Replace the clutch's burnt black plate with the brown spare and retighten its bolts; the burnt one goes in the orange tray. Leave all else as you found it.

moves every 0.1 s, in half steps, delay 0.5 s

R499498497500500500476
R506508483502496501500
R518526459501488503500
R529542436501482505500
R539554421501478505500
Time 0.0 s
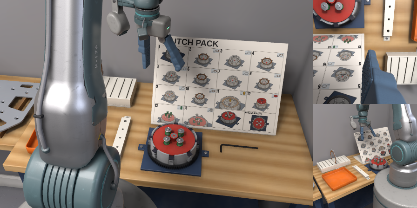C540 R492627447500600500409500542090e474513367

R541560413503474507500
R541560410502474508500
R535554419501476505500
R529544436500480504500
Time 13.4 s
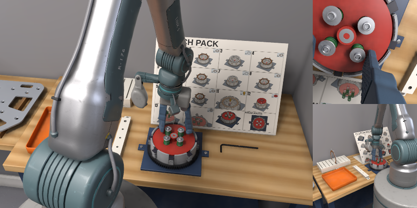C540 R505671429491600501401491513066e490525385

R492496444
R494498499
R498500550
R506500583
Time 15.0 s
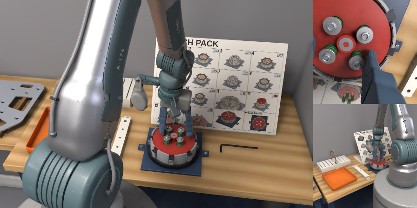C540 R505671421491600501401491513066e491522381

R509498597
R512498589
R510498546
R508498495
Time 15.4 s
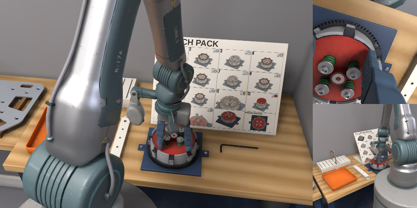C540 R503671410491600502401491513066e490520376

R501496444
R494496414
R492496397
R494496403
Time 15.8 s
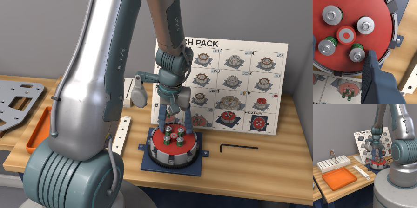C540 R505671429491600501401491513066e490525385

R496496437
R501498475
hold
hold
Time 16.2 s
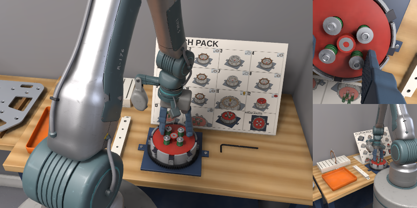C540 R505671421491600501401491513066e491522381

R494476494
R496460500
R517464534
R542484577
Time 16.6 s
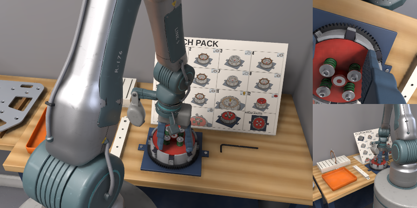C540 R504671408491600502401491513066e491519375

R557498600
R553506598498500499468
R532518564500500500500
R511528528
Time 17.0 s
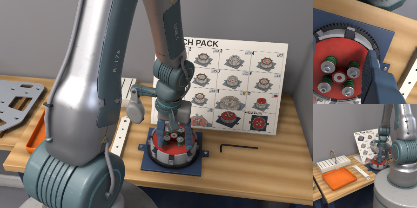C540 R503667408492600502401491513066e489517372

R505520496
R507506476
R501498444
R493498411
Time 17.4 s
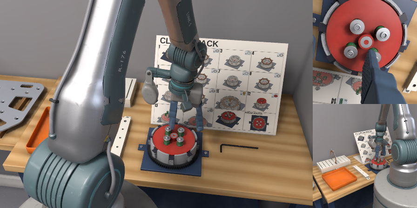C540 R514666426491600500401491513066e493522380

R492498394
R492498402
R492498444
R492498493
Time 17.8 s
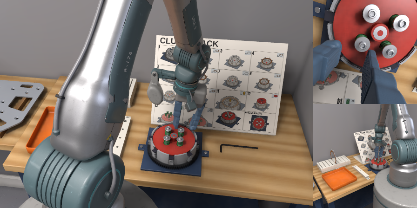C540 R516670429491600501401491513034e496525384

R497498547
R504498582
R508500598
R511498591
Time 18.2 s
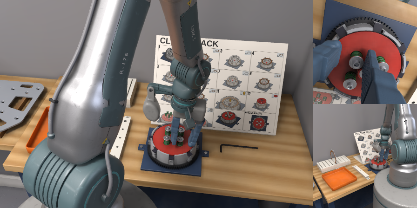C540 R513670410491600502401491513034e496520375

R512498549
R510496499
R501496444
R493496411
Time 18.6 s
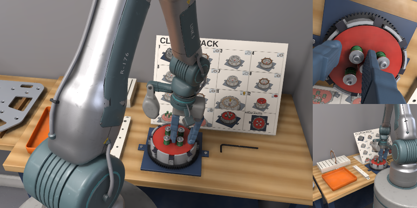C540 R514670417491600501401491513034e495522378

R492496397
R491498406
R490498443
R491498495
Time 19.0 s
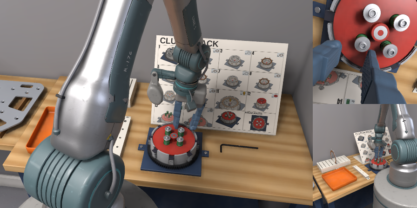C540 R516670429491600500401491513034e496526384

R496498549
R506500583
R511500598
R511498591
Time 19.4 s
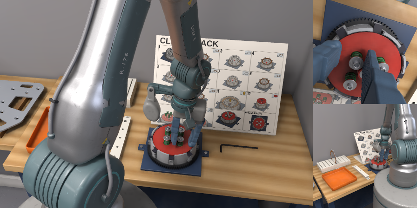C540 R513670410491600501401491513034e496520375

R510496548
R508496498
R501496444
R492498413
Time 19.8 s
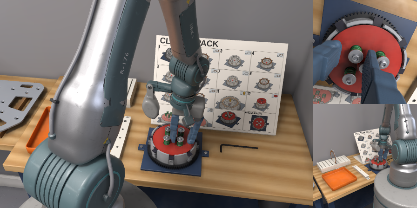C540 R513670417491600501401491513034e495522379

R492496397
R493498404
R495498439
R501498475
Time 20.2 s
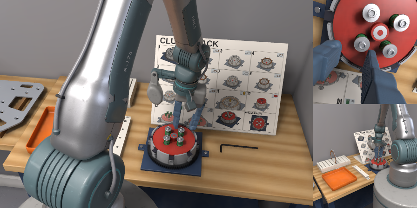C540 R516670428491600500401491513034e496526384

hold
hold
hold
hold
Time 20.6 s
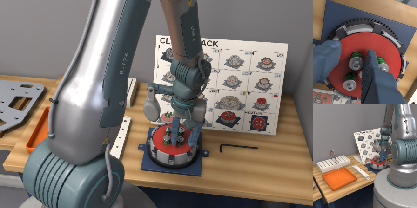C540 R513670410491600502401491513034e496520375

R497498498
hold
hold
hold
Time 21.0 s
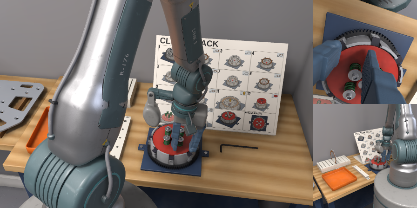C540 R514670407491600501401491513034e496520373

R499482497
R496468500500504500500
R484468511499532497500
R470478526498562496500
R463484534498578496500
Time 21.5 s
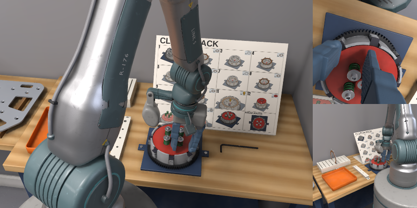C540 R513670407491600501401491513034e496520373

R461486533499580497500
R465500528499570497500
R473518521499556497500
R486538512500532500500
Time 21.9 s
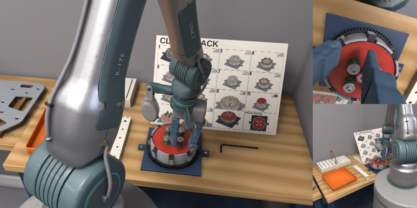C540 R512665408492600502403492522034e492517370

R496546502502512501500
R503536495
R502518492
R502508492
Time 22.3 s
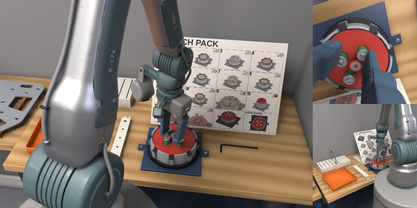C540 R505664415496600503428495570034e486516372

R500506496500500500481
R500504496
hold
hold
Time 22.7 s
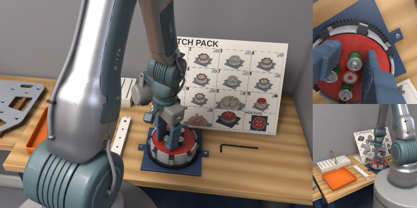C540 R503672416497600503439495579034e489521380

hold
hold
R498496496495500497500
R499492497492500493500
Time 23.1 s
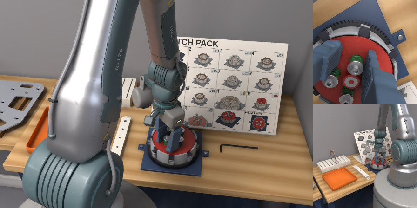C540 R504674416497600504439495579028e490522381

R499488497494500494500
R499486497
hold
R500494500
hold
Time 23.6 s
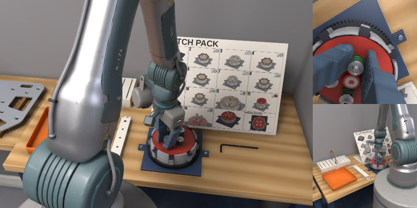C540 R504674416498600502439497579018e489522381

hold
R499464497
R496432495500496500500
R473432483500478500500
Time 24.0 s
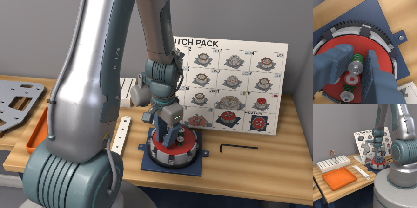C540 R504672416500600500439500579018e487521380

R447458472500458500500
R420484463500440500500
R406502455499428502500
R405516452499420502500
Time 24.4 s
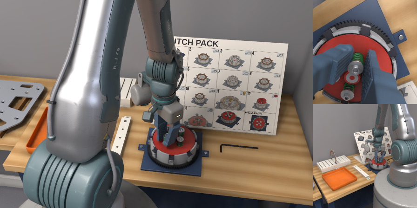C540 R504670416500600500439500579018e486520378

R427518465499434502500
R464510483499464502500
hold
hold
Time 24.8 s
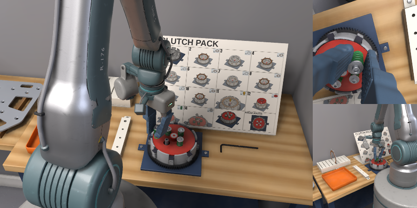C540 R494660411501600500420500560018e478513367

hold
hold
hold
R489518503500494500500
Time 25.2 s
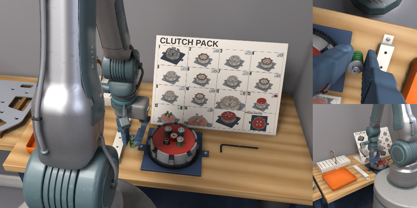C540 R479663405501600500402501520018e472512366

R480540509500490500500
R479558511500490500500
R486566508500492500500
R493560500
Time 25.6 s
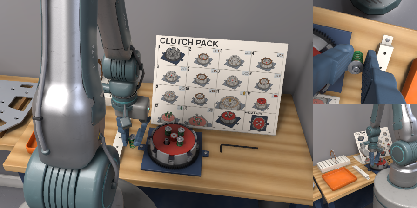C540 R479663404500600500402500520018e472512366

R499546497
R500528496
R500518496
R499508497
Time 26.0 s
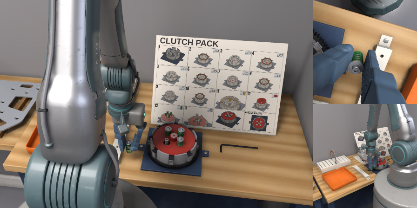C540 R476673407500600499401500514018e472516377

hold
hold
hold
hold
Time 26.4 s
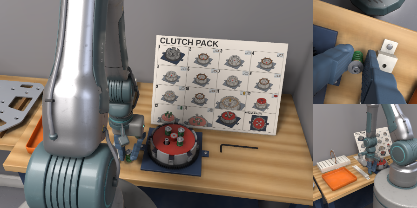C540 R475682407500600499401500513018e473524389

hold
R503498499
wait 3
R499498497503500499516
hold
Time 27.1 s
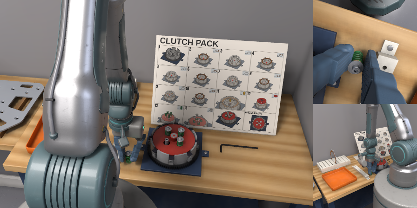C540 R475683407500600499401500513018e473525391

R499498497500500500500
R501498498
R499496497
R495494497
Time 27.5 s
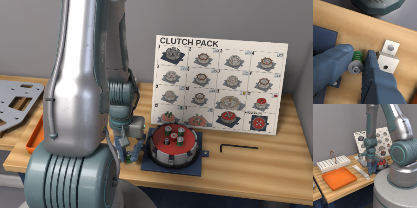C540 R475683407500600499401500513018e473525391

R494478499
R496450500
R504422500500498500500
R516404505500494500500
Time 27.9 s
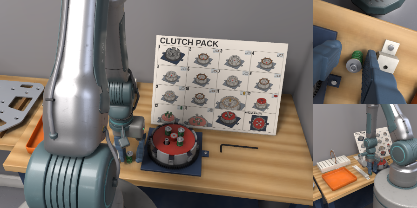C540 R475683407500600500401500513034e473525391

R539418521499476502500
R568450539498448503500
R590480552499428506500
R600494556499422506500
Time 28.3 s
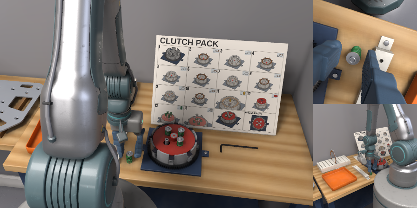C540 R474676407500600500401500513034e472521385

R594508550498430503500
R578524540499442502500
R552538527500460500500
R524550510501480498500
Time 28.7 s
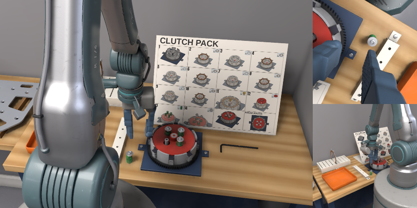C540 R485662413498600500401498487034e474513369

R508546502501494498500
R504528500
R505512503
R503508499
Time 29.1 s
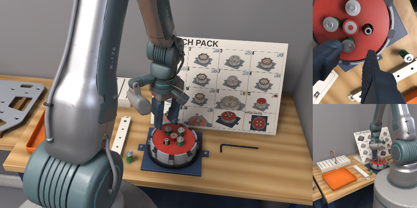C540 R503665423495600497418494443034e485519377

R500506500500500500481
hold
hold
hold
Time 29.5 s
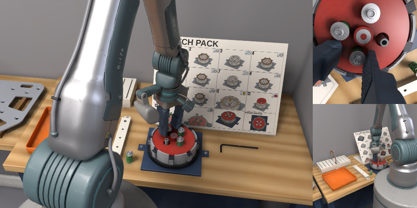C540 R505673424495600497421494439034e489524385

R501498498
hold
hold
R501496498503500495500
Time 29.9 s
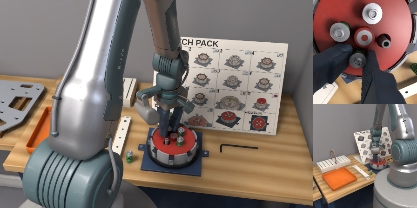C540 R505674424495600497421494439018e490525386

R501492498508500491500
R501488498
R499486497
hold
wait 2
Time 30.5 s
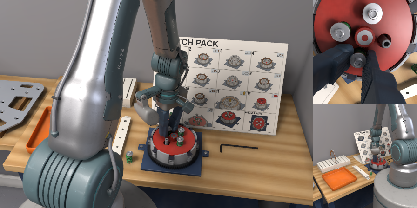C540 R505674424498600498421497439018e489525386

hold
hold
hold
R497496498
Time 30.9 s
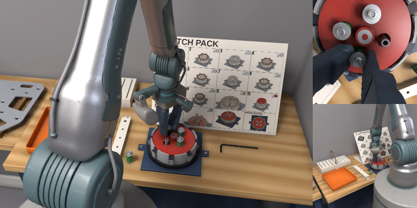C540 R505672424500600500421500439018e488523384

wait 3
R499464497
R495432497500504500500
R474432493501522498500
R447458491500542500500
R424484491500560500500
R410502487500572500500
R409516485500580500500
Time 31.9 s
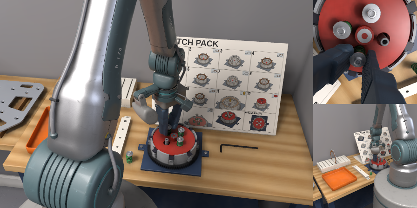C540 R505670424499600500421499439018e487522382

R419526486501576503500
R443554489501548503500
R467578492501520503500
R486582496
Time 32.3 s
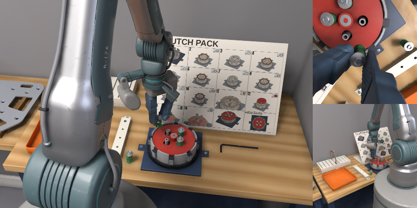C540 R495660423501600500407501463018e479516373

R495568497
R500544496
R500524496
hold
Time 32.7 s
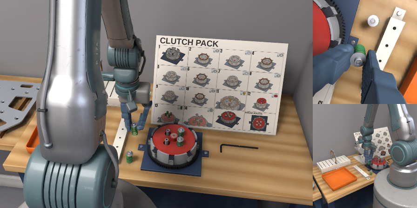C540 R479667421501600500401501511018e472517378

hold
R501498498
hold
hold
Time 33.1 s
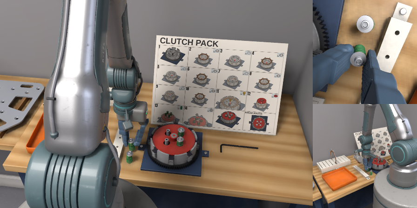C540 R477682420500600500401500513018e473526392

hold
hold
R501498498
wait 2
R501498498500500500516
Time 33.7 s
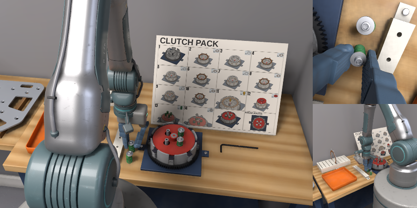C540 R477683420500600500401500513018e473527393

hold
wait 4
R498496499
R494494499
R494480499
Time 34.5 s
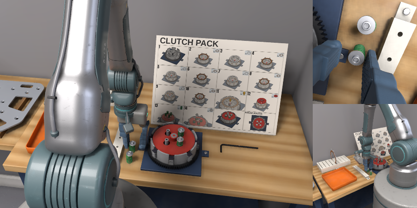C540 R477683420500600500401500513034e473527394

R497458498
R502430497
R508410495
R530416490499486502500
R561442483498462503500
R586470477498446503500
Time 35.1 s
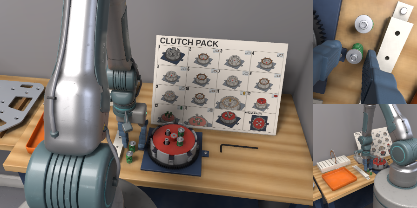C540 R476681421500600500401500513034e473526392

R598488473498442503500
R602498471498440503500
R602500471498440503500
R592508472499446502500
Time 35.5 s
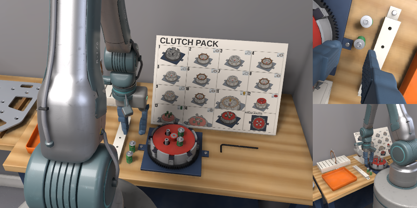C540 R479665420500600500400500510034e472516376

R577522477500456500500
R550540483498470499500
R523550493498486499500
R505546499
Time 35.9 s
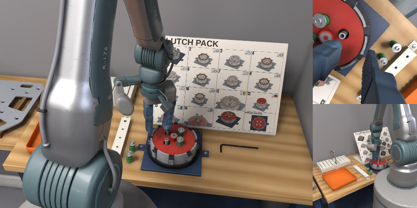C540 R498662415496600499405496469034e482515371

R502528501499500497500
R504514500
R503508499
R501504498500500500481
